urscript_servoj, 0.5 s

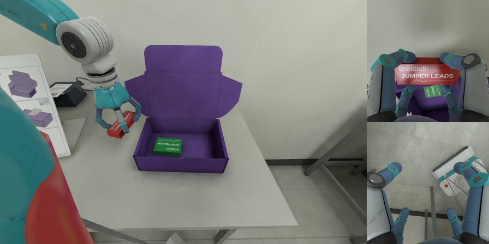R joints 38 103 -113 133 27 -32 -24, 106 -470 75, 0 0 -100, -13 99 0, 102, tips 0 -58 123, 57 0 123, 0 58 123, -57 0 123. L joints 23 87 -64 132 -124 60 131, 247 393 106, 3 1 -100, 32 95 1, 54, tips 0 33 122, 34 0 123, 0 -34 122, -35 0 123. Torso joints 580. Base. Head 42 42. Camera 137 56 381, 55 50 -67, 67 -74 0
servoj([0.6631, 1.7892, -1.9727, 2.3174, 0.4702, -0.5525, -0.4241]) # right
rq_move(49) # right
set_thumb([0.000, -0.058, 0.123]) # right
set_index([0.057, 0.000, 0.123]) # right
set_middle([0.000, 0.058, 0.123]) # right
set_ring([-0.057, 0.000, 0.123]) # right
servoj([0.4026, 1.5182, -1.1185, 2.2999, -2.1671, 1.0550, 2.2820]) # left
rq_move(145) # left
set_thumb([0.000, 0.033, 0.122]) # left
set_index([0.034, 0.000, 0.123]) # left
set_middle([0.000, -0.034, 0.122]) # left
set_ring([-0.035, 0.000, 0.123]) # left
set_torso([0.580])
set_base([0.000, 0.000, 0.0000])
set_head([0.7328, 0.7320])

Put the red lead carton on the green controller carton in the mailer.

servoj([0.6645, 1.7924, -1.9734, 2.3203, 0.4719, -0.5531, -0.4264]) # right
set_thumb([0.000, -0.057, 0.123]) # right
set_index([0.058, 0.000, 0.123]) # right
servoj([0.5906, 1.1186, -1.1111, 2.1586, -2.1551, 1.3635, 2.6100]) # left
rq_move(175) # left
set_thumb([0.000, 0.024, 0.119]) # left
set_index([0.019, 0.000, 0.119]) # left
set_middle([0.000, -0.020, 0.118]) # left
set_ring([-0.019, 0.000, 0.119]) # left
set_base([0.000, 0.000, 0.0001])
